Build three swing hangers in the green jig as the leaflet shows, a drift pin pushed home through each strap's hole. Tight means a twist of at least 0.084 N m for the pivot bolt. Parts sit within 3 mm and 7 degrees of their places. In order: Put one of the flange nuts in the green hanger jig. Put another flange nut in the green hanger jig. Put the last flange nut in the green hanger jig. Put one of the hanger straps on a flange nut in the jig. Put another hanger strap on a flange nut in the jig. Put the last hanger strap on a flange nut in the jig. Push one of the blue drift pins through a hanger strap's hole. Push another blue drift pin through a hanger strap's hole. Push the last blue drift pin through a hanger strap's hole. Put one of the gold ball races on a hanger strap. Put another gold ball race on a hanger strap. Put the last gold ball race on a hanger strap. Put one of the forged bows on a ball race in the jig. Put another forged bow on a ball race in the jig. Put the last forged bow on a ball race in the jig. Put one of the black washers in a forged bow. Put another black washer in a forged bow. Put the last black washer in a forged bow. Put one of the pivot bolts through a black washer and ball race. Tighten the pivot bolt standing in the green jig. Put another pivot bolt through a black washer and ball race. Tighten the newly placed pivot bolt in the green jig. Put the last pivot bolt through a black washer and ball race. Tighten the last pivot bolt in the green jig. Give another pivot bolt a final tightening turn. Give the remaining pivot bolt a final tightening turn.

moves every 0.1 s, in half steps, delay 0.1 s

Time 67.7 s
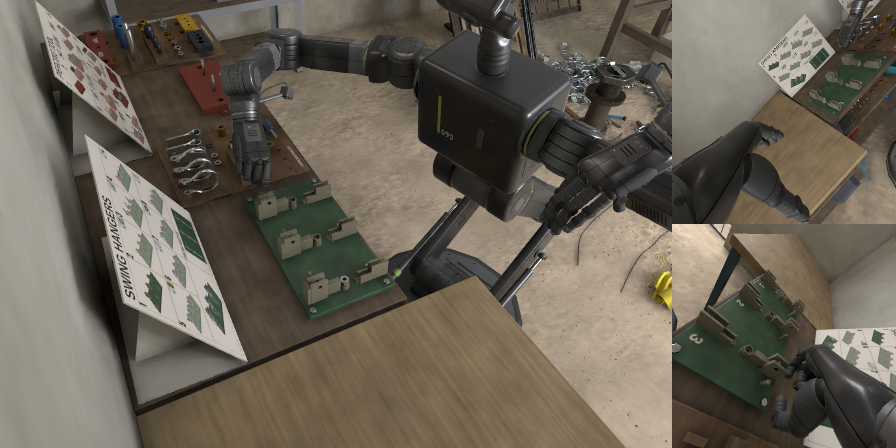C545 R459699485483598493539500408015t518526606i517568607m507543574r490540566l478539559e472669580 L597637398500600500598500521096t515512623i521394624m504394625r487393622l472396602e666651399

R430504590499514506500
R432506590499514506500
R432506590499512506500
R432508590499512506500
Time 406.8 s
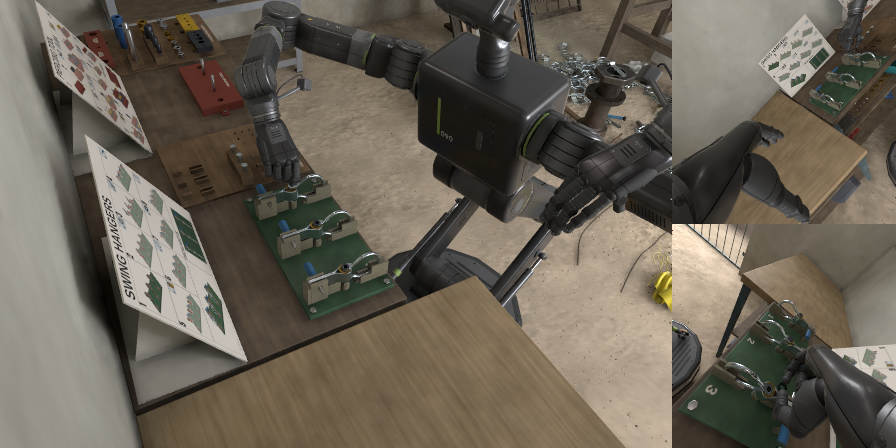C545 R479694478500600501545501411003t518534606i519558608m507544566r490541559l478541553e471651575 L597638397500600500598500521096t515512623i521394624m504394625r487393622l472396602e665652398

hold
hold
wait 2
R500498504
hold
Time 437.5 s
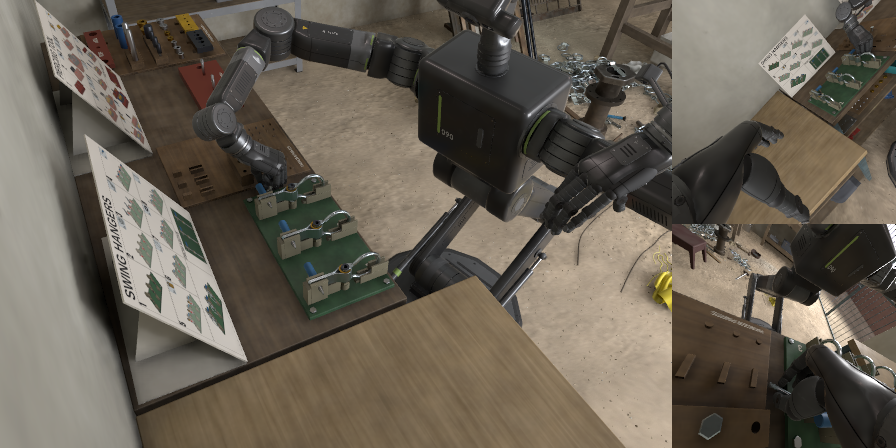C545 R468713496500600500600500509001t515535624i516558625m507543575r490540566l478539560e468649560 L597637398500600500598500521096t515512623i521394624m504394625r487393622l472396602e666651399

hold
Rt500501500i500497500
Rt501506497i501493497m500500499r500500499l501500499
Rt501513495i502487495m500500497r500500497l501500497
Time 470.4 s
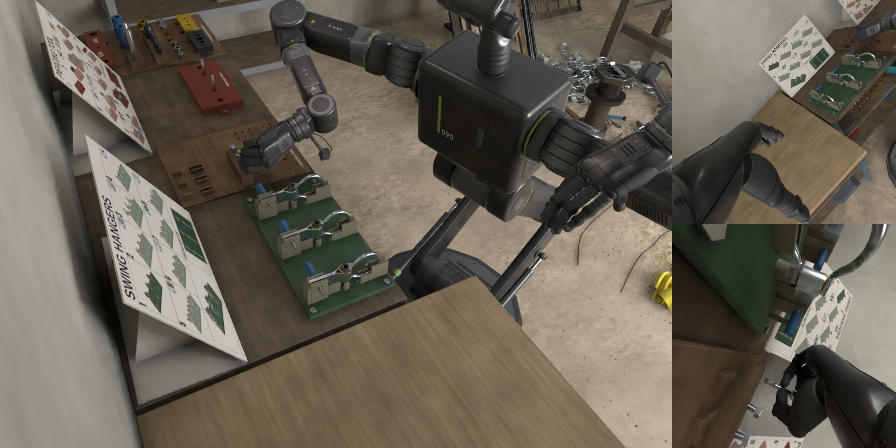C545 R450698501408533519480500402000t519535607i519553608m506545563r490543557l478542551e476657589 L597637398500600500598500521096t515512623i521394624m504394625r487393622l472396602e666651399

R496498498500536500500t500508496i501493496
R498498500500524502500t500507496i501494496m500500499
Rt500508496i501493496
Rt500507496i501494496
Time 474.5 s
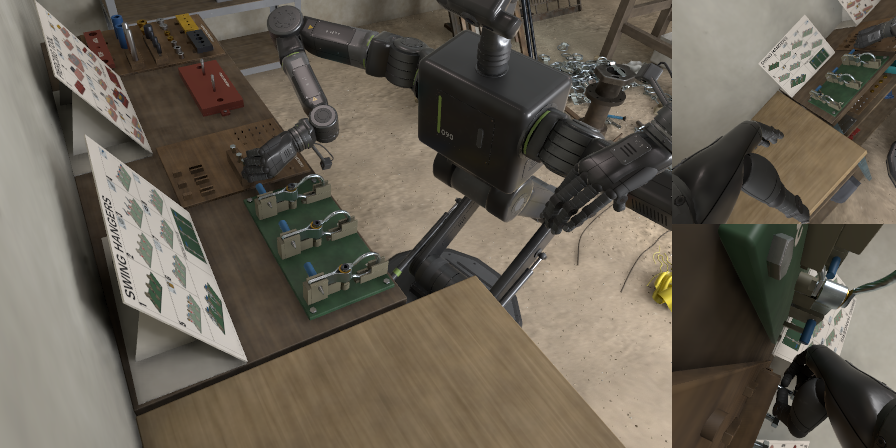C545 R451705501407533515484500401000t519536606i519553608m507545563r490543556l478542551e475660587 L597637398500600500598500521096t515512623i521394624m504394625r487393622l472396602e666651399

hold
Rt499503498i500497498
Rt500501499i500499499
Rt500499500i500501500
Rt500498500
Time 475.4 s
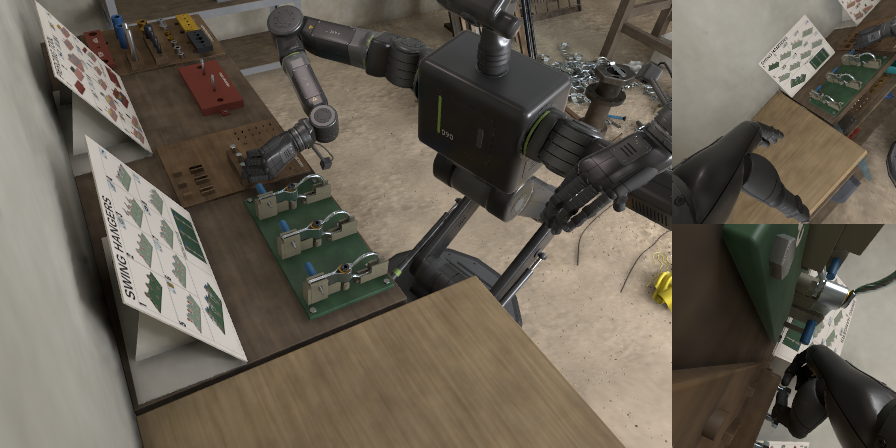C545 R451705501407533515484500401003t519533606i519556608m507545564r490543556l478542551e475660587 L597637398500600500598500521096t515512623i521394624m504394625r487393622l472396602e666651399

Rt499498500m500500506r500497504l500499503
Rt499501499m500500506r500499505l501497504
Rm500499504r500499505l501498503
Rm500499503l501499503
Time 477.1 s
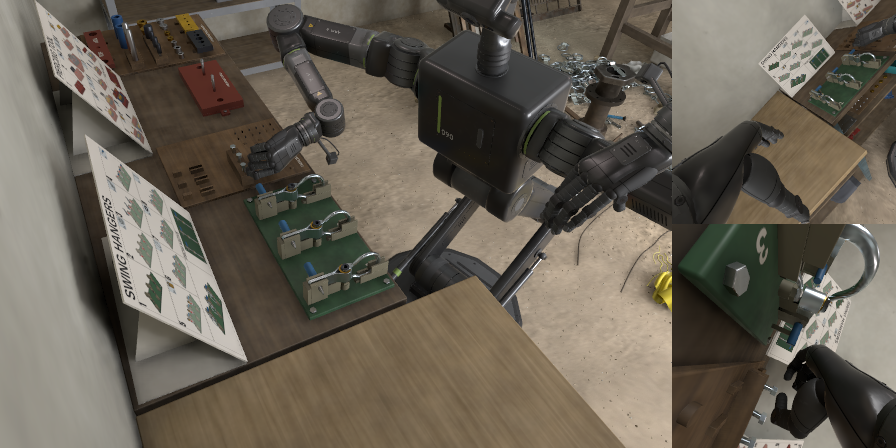C545 R455699500407533515484500401010t517529606i518565608m507543574r490540566l478539560e475659586 L597637398500600500598500521096t515512623i521394624m504394625r487393622l472396602e666651399

hold
hold
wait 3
Rt500497505i499504506m499500505
Rt500487514i500517515m499502521
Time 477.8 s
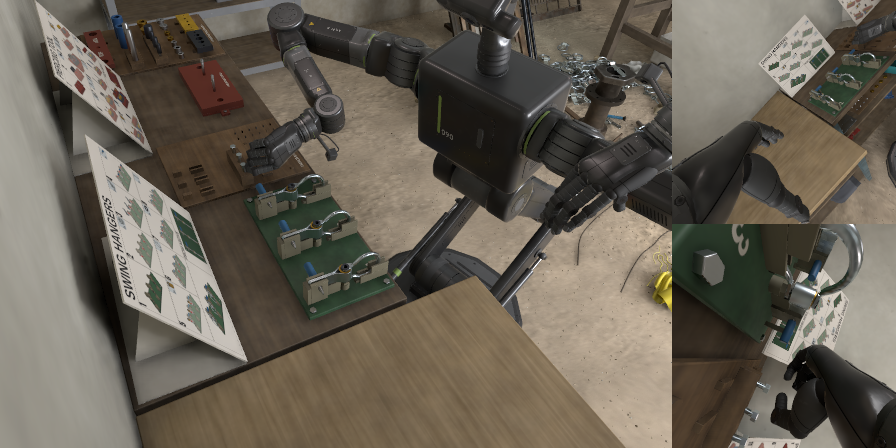C545 R454697500407533515484500401010t517529606i518565608m507543574r490540566l478539560e475658587 L597637398500600500598500521096t515512623i521394624m504394625r487393622l472396602e666651399

Rt502472517i500531516m498523542
Rt500468512i506533509m500556544
Rt499473504i505523502m501554529
Rt497485500i506510499m502541509
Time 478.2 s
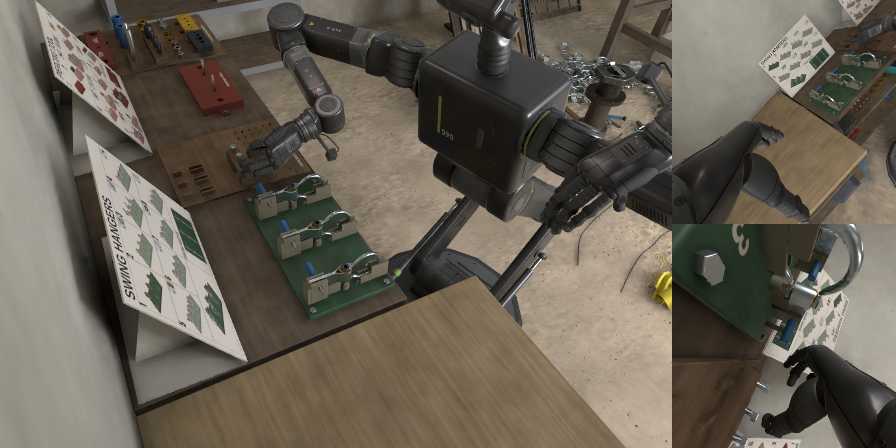C545 R454697500407533515484500401075t518499625i520600625m505578623r490540566l478539560e475658587 L597637398500600500598500521096t515512623i521394624m504394625r487393622l472396602e666651399

Rt497492498m501518500
hold
R500498502500502498500t499504501i500497501m500497500
R498494500497504490500t500511502i500492501m500489500
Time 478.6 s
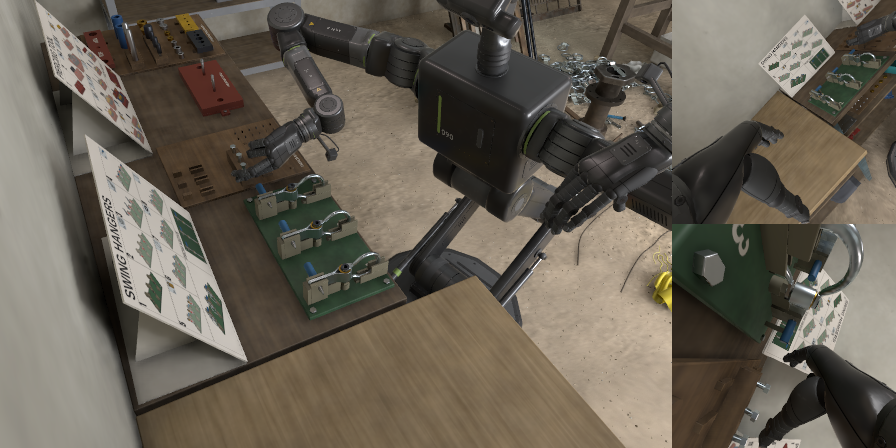C545 R454697500407533515484500401096t515488623i524605625m506606625r490540566l478539560e475658587 L597637398500600500598500521096t515512623i521394624m504394625r487393622l472396602e666651399

R496492498496506482500t500514502i500488501m500488500e500482502
R496490502494510472500t500511501m500489500
R501488506493512466500t500507500m500488500
R501486506491514463500i500494499m500488500
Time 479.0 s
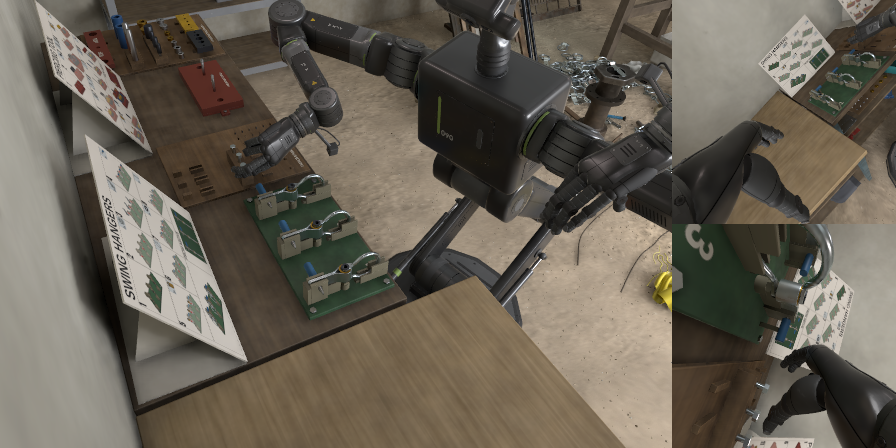C545 R454697500414547519478500402076t515501625i524592626m506592626r490540566l478539560e475656587 L597637398500600500598500521096t515512623i521394624m504394625r487393622l472396602e665652399

R498486504489512461500i500491499m500488499
R494488503489514463500t500501498i500490500m500488500
R494488503489514463500t500507499i500489500m500488500
R494488501487514463500t500510500i500488500m500488500
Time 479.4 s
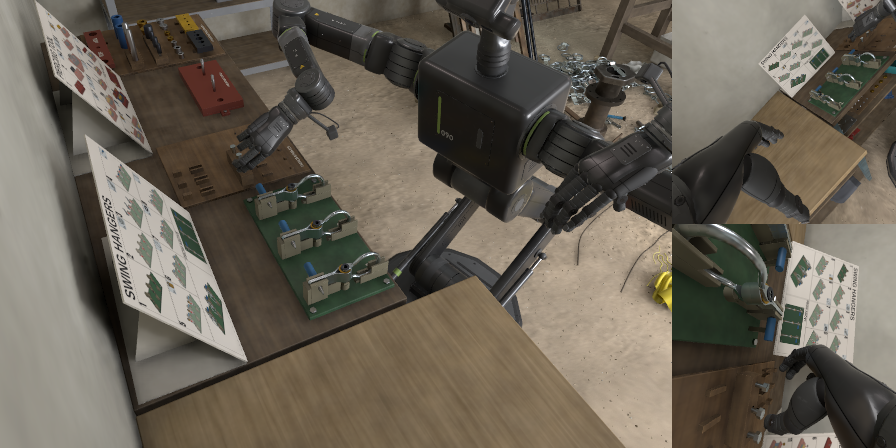C545 R454695501431569522469500405059t515505625i524583625m506576625r490540566l478539560e477653590 L597637398500600500598500521096t515512623i521394624m504394625r487393622l472396602e665651399

R492486503487512463500t500511500i500488500m500495500
R492488505485512463500t500511500m500496500
R492488505485514465500t500511500i500494500
R492490505483514465500t500511500i500496500
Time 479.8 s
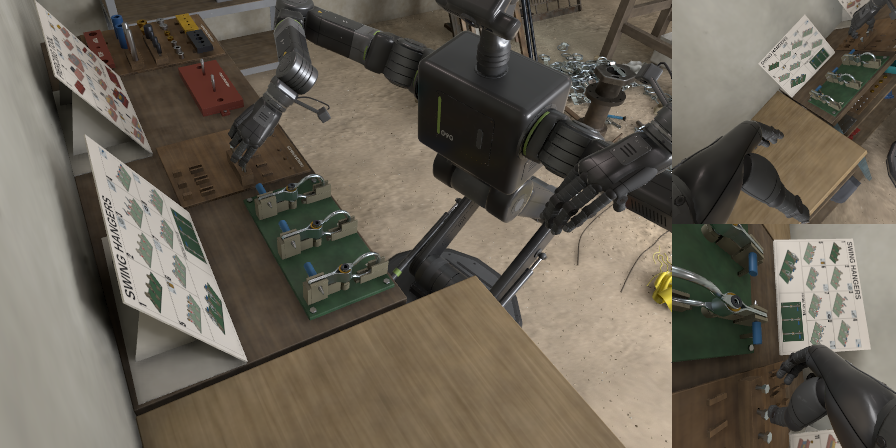C545 R454694501454587520461500408036t515518625i524570626m506568625r490540566l478539560e478653592 L597637398500600500598500521096t515512623i521394624m504394625r487393622l472396602e665651399

R492490505483514465500t500503499i500496499m500497499r500500499
R493490507483512465500t500501500i500499500m500499500r500501500
R492492505481512466500t500502500i500499500m500499500r500501500
R492492505481514468500t501509498i499497499m500497499r500500499l501500499
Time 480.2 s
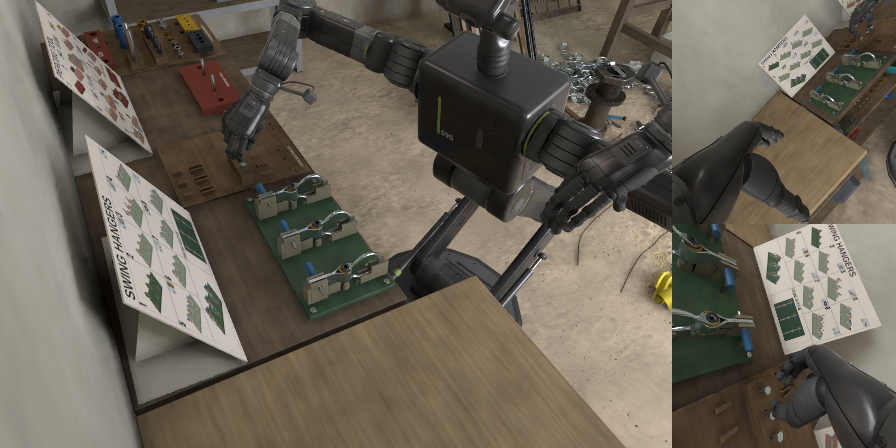C545 R453692502478597512453500412027t515524624i524566625m506566625r490540566l478539560e480654595 L597637398500600500598500521096t515512623i521394624m504394625r487393622l472396602e665651399

R493494507481512470500t500501500i499500500m500501500r500499500l501500500e507502515
R496494504486510477500t500500501i500501500e507502513
R496496504489506485500t500497501r500500501
R498500502495504492500
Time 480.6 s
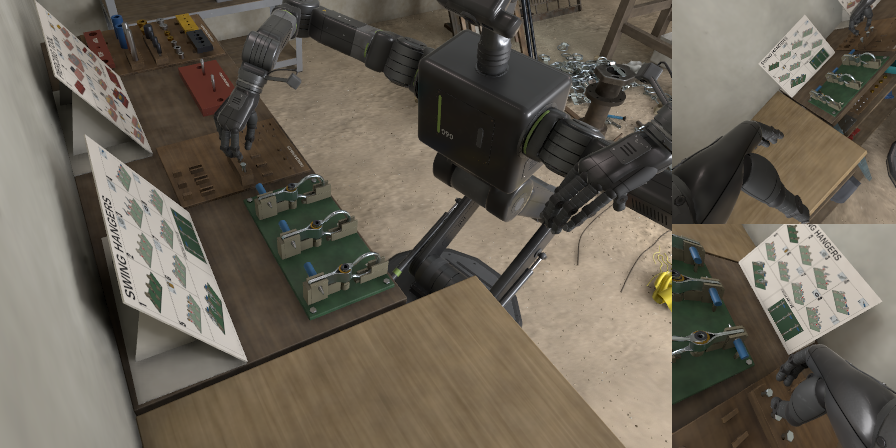C545 R452691502498600502445500416024t515527625i523566625m506566625r490540566l479539559e482654598 L597637398500600500598500521096t515512623i521394624m504394625r487393622l472396602e666651399

hold
hold
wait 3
R502498502
hold
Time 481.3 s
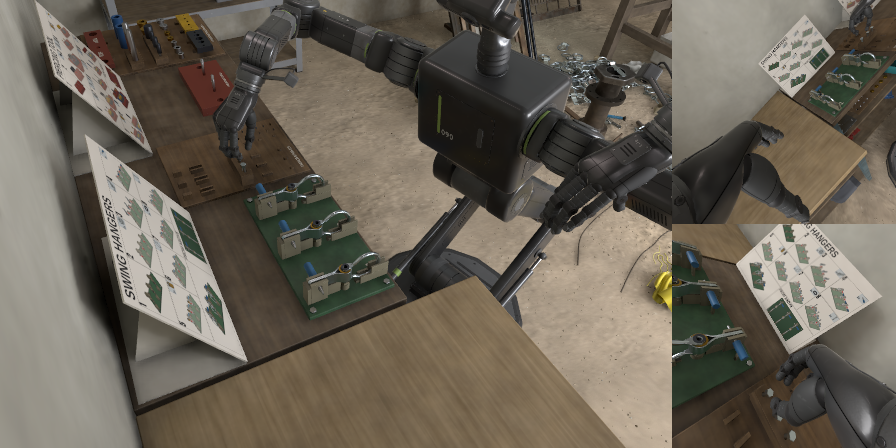C545 R452691502500600500445500417025t515527624i524566625m506567625r490540566l479539560e482655598 L597637398500600500598500521096t515512623i521394624m504394625r487393622l472396602e666651399

R502498500
hold
hold
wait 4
R500516502
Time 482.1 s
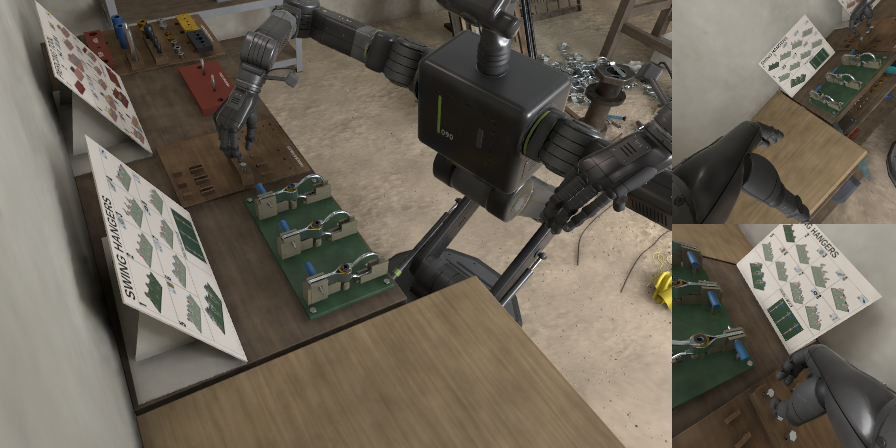C545 R452691502500600500445500417025t515527624i524566625m506567625r490540566l479539560e482655598 L597637398500600500598500521096t515512623i521394624m504394625r487393622l472396602e666651399

R500532502
R500536502
R500530502
R500526502
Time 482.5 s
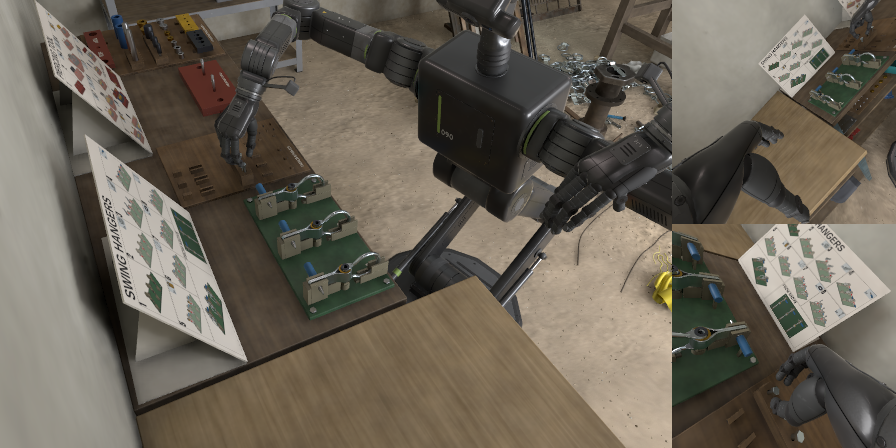C545 R452697502500600500445500417025t515527624i524566625m506567625r490540566l479539560e482656599 L597637398500600500598500521096t515512623i521394624m504394625r487393622l472396602e666651399

R500520500
R500512500498500500500
hold
hold
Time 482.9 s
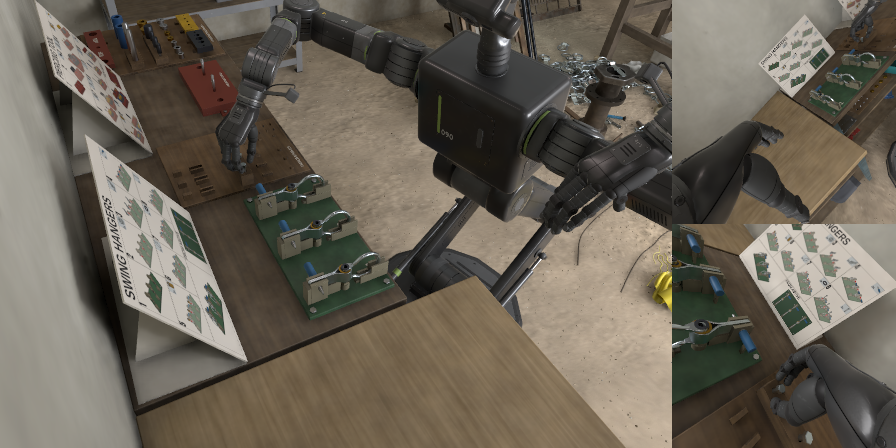C545 R452701502500600500445500417025t515527624i524566625m506567625r490540566l479539560e482657599 L597637398500600500598500521096t515512623i521394624m504394625r487393622l472396602e666651399

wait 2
Rt500504500i500498500m500498500
Rt500506500i500496500m500495500
Ri500496500
Rt500505500i500496500m500495500
Rt500504500i500496500m500495500
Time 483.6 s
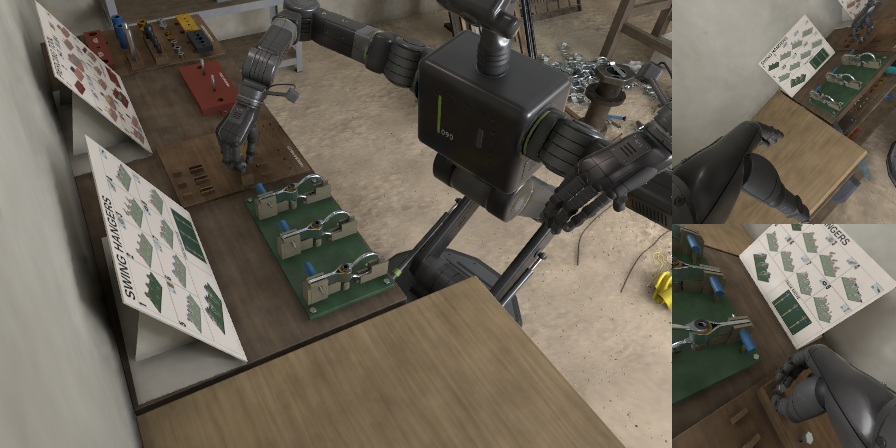C545 R452701502500600500445500417016t515532624i524563625m506563625r490540566l479539560e483657600 L597637398500600500598500521096t515512623i521394624m504394625r487393622l472396602e666651399

Rt500504500i500495500m500495500
Rt500504500i500495500m500495500
Rt499500500i500495500m501500500
Ri500495500m500501500
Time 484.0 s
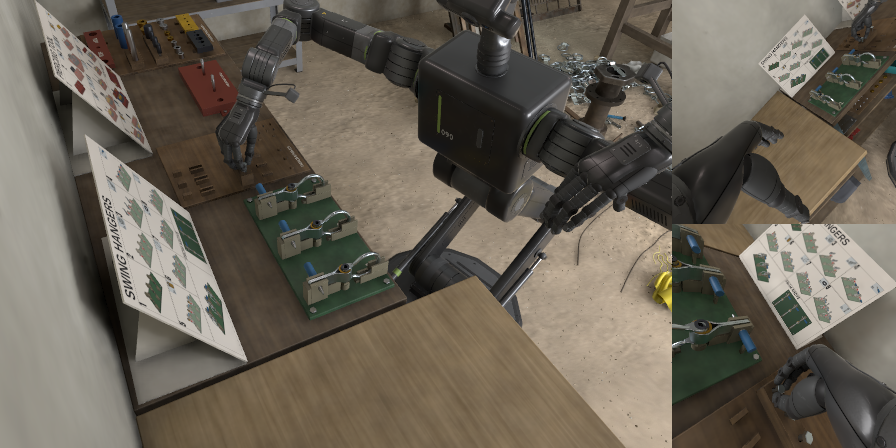C545 R452701502500600500445500417008t516535625i524558625m506558626r490540566l479539560e483657600 L597637398500600500598500521096t515512623i521394624m504394625r487393622l472396602e666651399

Rt500505499i500499500m500497499
Rt501510497i499499499m499494498r500500498l500501498
Rt501508498m500496499r500500497l500500497
Ri499498499
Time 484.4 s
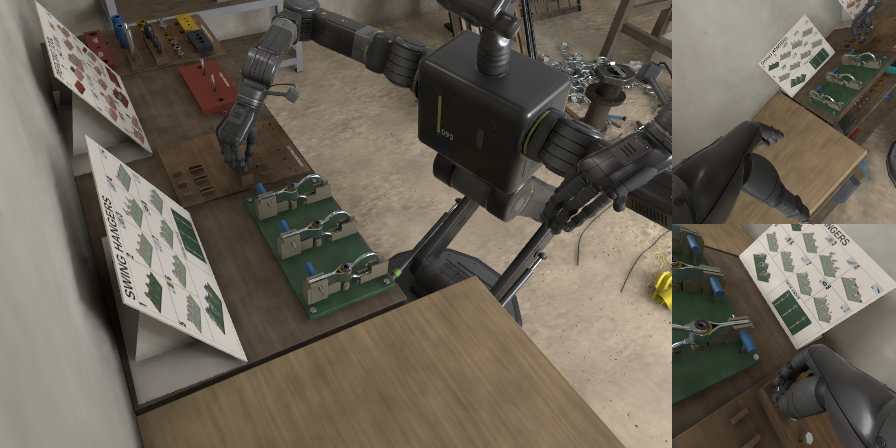C545 R452701502500600500445500417007t515535625i524556626m506558626r490540566l479539559e483657600 L597637398500600500598500521096t515512623i521394624m504394625r487393622l472396602e666651399

Rt500507498i499497499m500496498r500500497l500500497
Rr500500497
Rl501501498
Rr500501497l500501498
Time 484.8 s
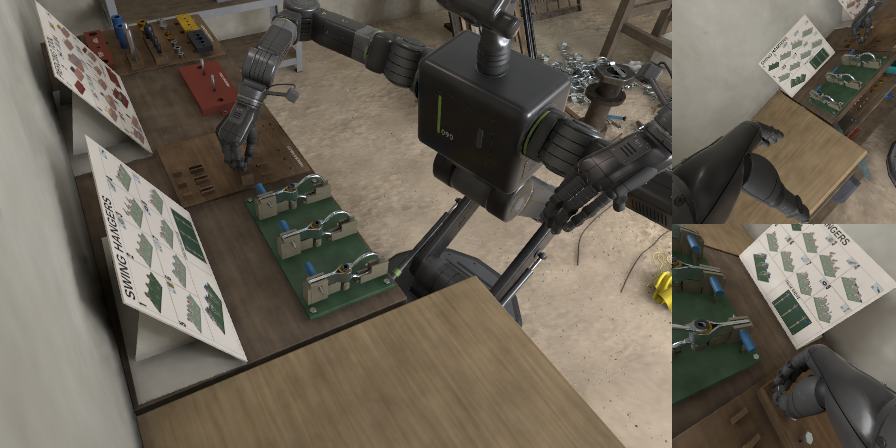C545 R452701502500600500445500417006t515536625i523557626m506558626r490540561l479540555e483657600 L597637398500600500598500521096t515512623i521394624m504394625r487393622l472396602e666651399

hold
R500488502t500508498i500496499l500501498
R500472502m500495498r500501498
R500460500
R502456498
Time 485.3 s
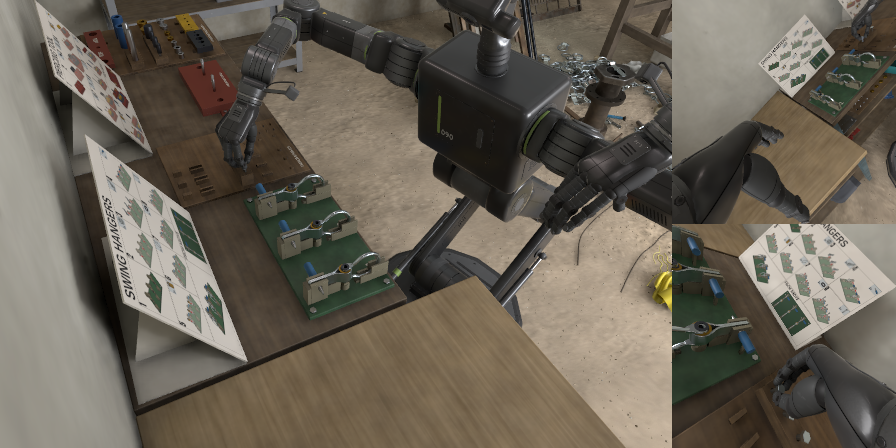C545 R452699502500600499445500417006t515536625i524556626m506558626r490541559l479541553e483657600 L597637398500600500598500521096t515512623i521394624m504394625r487393622l472396602e666651399

R511454487500496500500r499501499
R525450468500492500500t501509497l500501499e486472473 Le500500502
R543452446502490500500
R558456427502488500500
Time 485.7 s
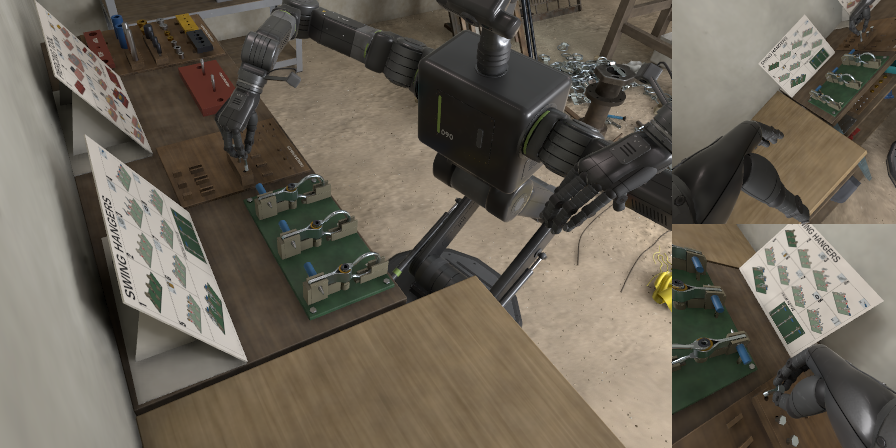C545 R454690499500600499447500415006t515536625i524556626m507558626r490542558l479541552e481654597 L597637398500600500598500521096t515512623i521394624m504394625r487393622l472396602e666651399

R567468414500486500500i499496498r500501499
R568476410500486498500e471458422
R571482412500488498500l500500499e475458420
R571484412498488500500r500500499e480460411
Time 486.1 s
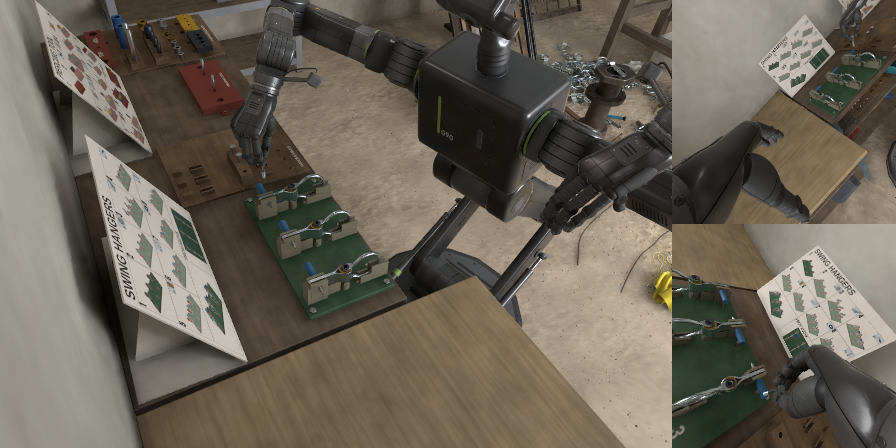C545 R467683483500600500455500411006t516536624i524556625m507558626r490543557l478542552e475646583 L597637398500600500598500521096t515512623i521394624m504394625r487393622l472396602e666651399

R572488409498488500500e484464407
R570490410500488500500e489466399
R570492410500490500500e495468398
R571494412498490500500e501472402
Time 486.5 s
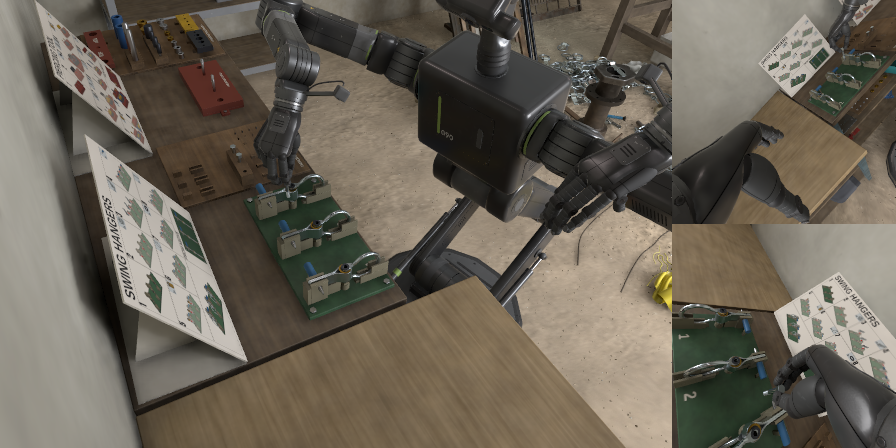C545 R482681464500600501463501407006t516536624i524556625m507558626r490543556l478542551e471638563 L597637398500600500598500521096t515512623i521394624m504394625r487393622l472396602e666651399

R573496411498488500500
R571498412498488500500
R571500412498488500500
R567504416498490500500e524490404
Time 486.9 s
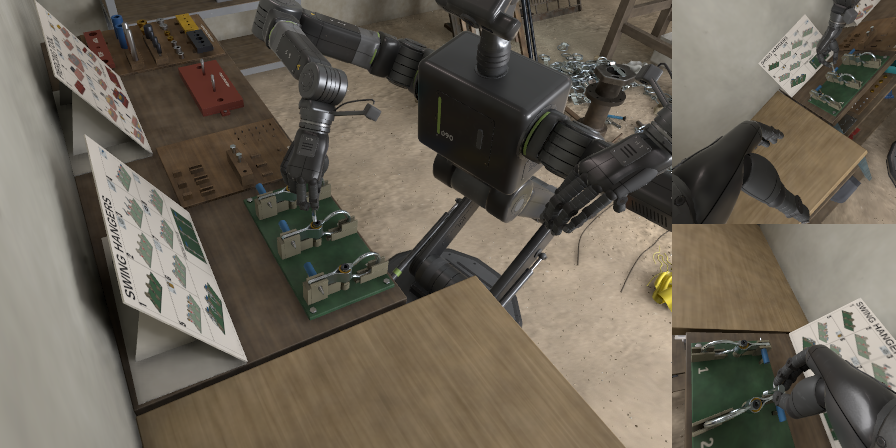C545 R496680445500600501470501405006t516536624i524556625m507558626r490543556l478542551e473633542 L597637398500600500598500521096t515512623i521394624m504394625r487393622l472396602e666651399

R558502431498492500500e525488422
R544504450498494500500
R526502472498496500500
R509502489
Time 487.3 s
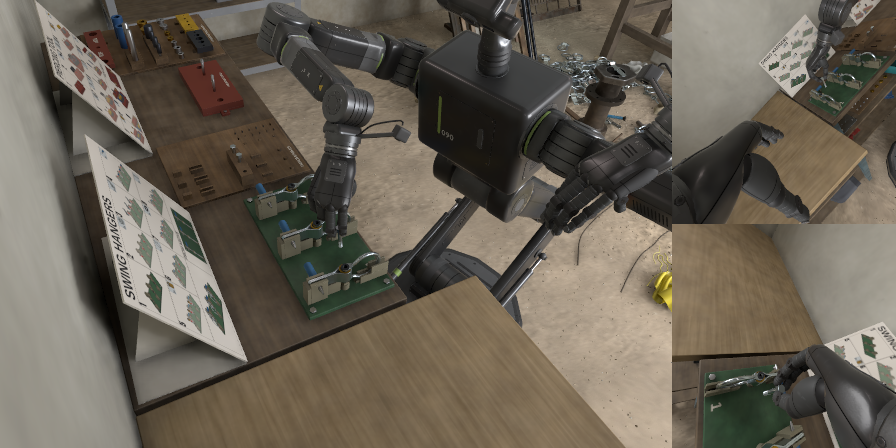C545 R508681430500600500476500403006t516536624i524556625m507558626r490543556l478542551e478631525 L598637397500600500598500521096t515512623i521394624m504394625r487393622l472396602e666651399

hold
hold
hold
hold
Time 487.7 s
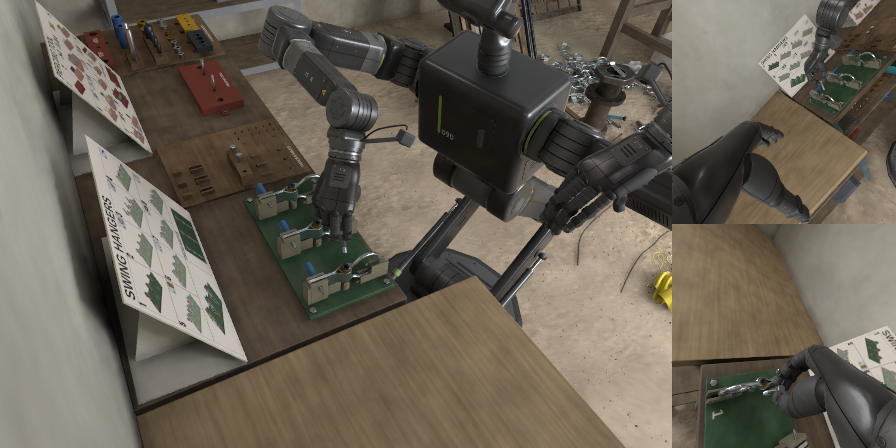C545 R510682428500600500477500403006t516536624i524556625m507558626r490543556l478542551e478632523 L597637398500600500598500521096t515512623i521394624m504394625r487393622l472396602e666651399

hold
hold
R498496504
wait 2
R500498504
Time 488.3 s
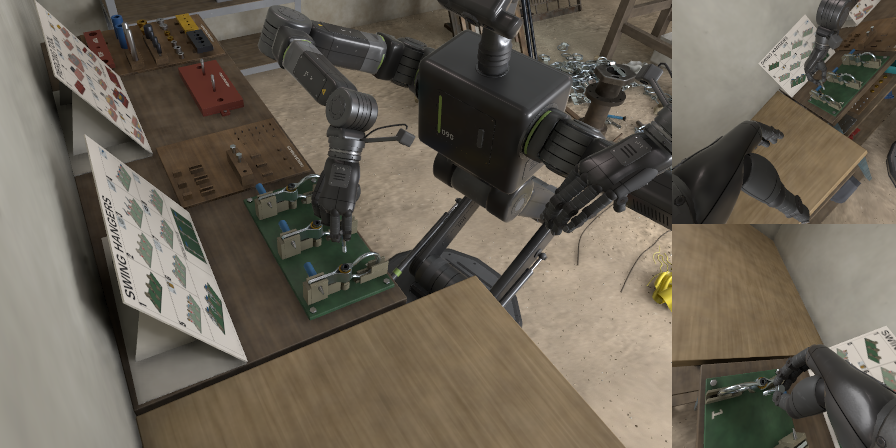C545 R509681428500600500477500403006t516536624i524556625m507558626r490543556l478542551e478631523 L597637398500600500598500521096t515512623i521394624m504394625r487393622l472396602e666651399

Rt501509497m499494497
hold
hold
hold
hold
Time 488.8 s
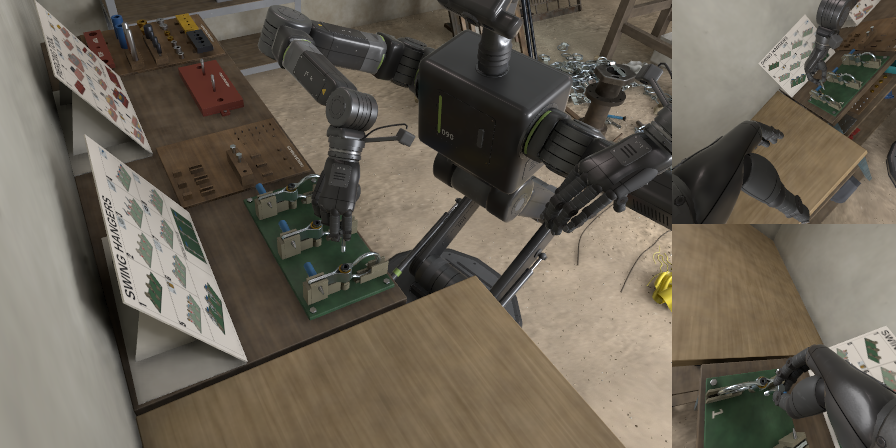C545 R509681429500600500477500403005t516537624i524556625m506557625r490543556l478542551e478631523 L597637398500600500598500521096t515512623i521394624m504394625r487393622l472396602e666651399

R503500488
R504504474
R505508469
R504512476
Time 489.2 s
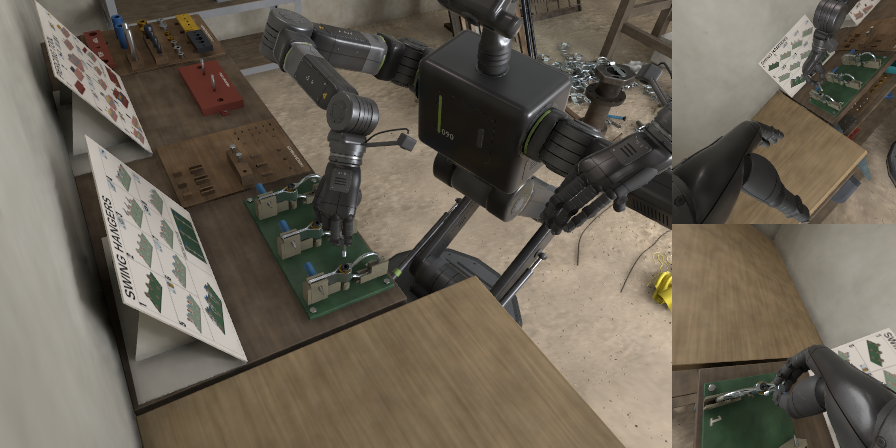C545 R510682425500600500477500403005t516537624i524556625m506556625r490543556l478542551e479632521 L597637398500600500598500521096t515512623i521394624m504394625r487393622l472396602e666651399

R503512486500500500500
R502510496
R500506502t501508498i498495498m500496499
R500504504
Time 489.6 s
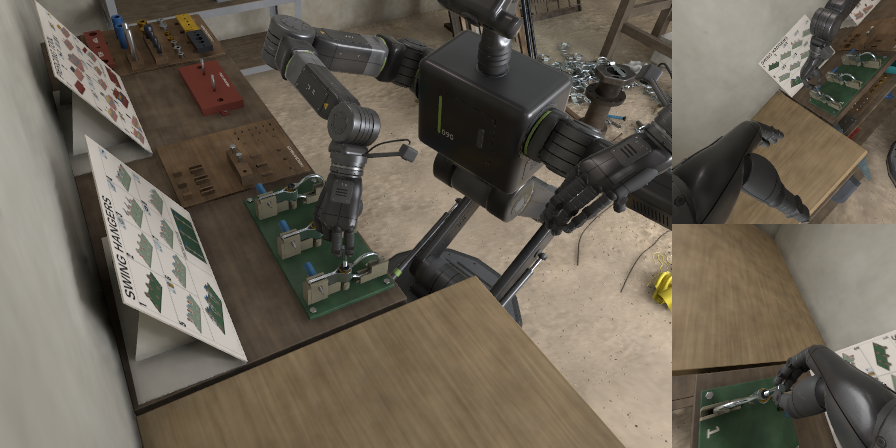C545 R510685422500600500477500403005t516537624i524556625m506556625r490543556l478542551e480634517 L597637398500600500598500521096t515512623i521394624m504394625r487393622l472396602e666651399

R500502504
R500504502
hold
hold
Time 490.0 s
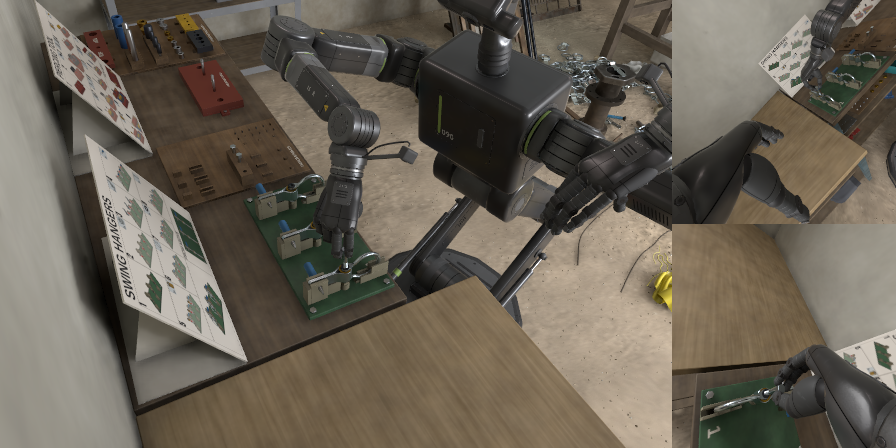C545 R510686422500600500477500403005t516537624i524557625m506556625r490543556l478542551e480634517 L597637398500600500598500521096t515512623i521394624m504394625r487393622l472396602e666651399

hold
R500500504
R501502506
R499506506
R500506504
